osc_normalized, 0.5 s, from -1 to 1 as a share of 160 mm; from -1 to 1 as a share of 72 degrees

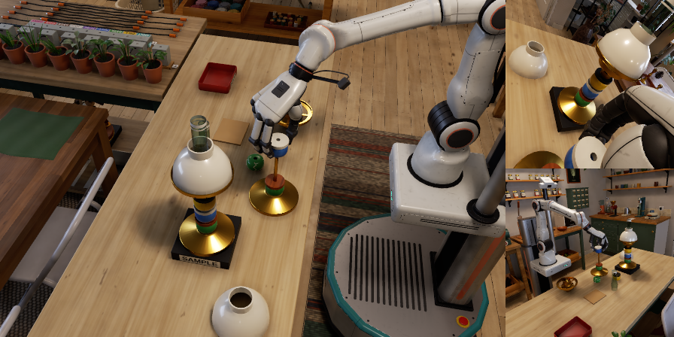R 544 194 214, -1 0 -100, 69 73 -1, 47, tips 21 29 176, 34 97 178, 9 97 178, -15 61 80, -31 59 72. Base. Camera 459 1119 1052, 11 -70 -71, -98 -18 2

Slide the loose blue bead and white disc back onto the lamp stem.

[0.004, 0.013, -0.043, 0.000, 0.000, 0.000, 0.52, 0.000, 0.000, 0.000, 0.000, 0.000, 0.000, 0.000, 0.000, 0.000, 0.000, 0.000, 0.000, 0.000, 0.000, 0.000, 0.000, 0.000, 0.000]
